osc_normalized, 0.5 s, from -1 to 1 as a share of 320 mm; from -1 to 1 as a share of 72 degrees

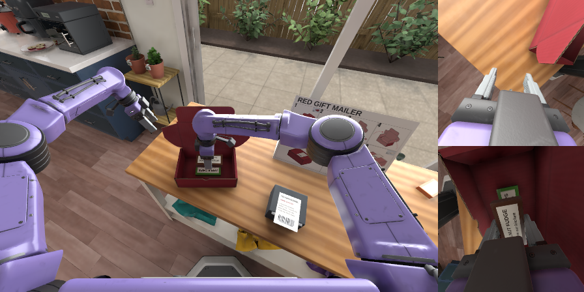R 512 44 93, 0 0 -100, 100 -1 0, 53. L 650 289 170, 1 -38 -92, -97 -21 8, 60. Base. Head 0 50. Camera 127 2 645, 64 0 -77, 0 -100 0

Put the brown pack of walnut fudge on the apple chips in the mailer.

[0.001, 0.001, -0.109, 0.000, 0.000, 0.000, -0.07, 0.000, 0.000, 0.000, 0.000, 0.000, 0.000, -0.28, 0.000, 0.000, 0.000, 0.000, 0.000]
